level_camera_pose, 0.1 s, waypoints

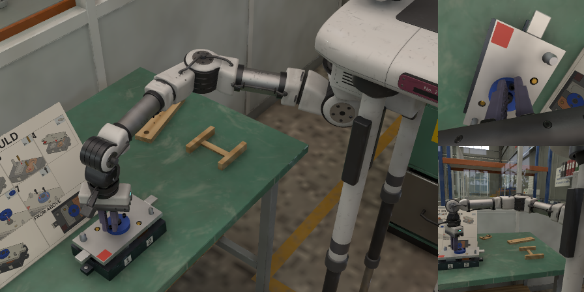R -258 1045 946, -2 100 0, -100 -2 4, 12. Base. Camera 1935, 0 64 76, 100 0 0
R435761486498600500400498504012 B500500500

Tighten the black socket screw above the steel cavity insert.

R435761487498600500414499551000
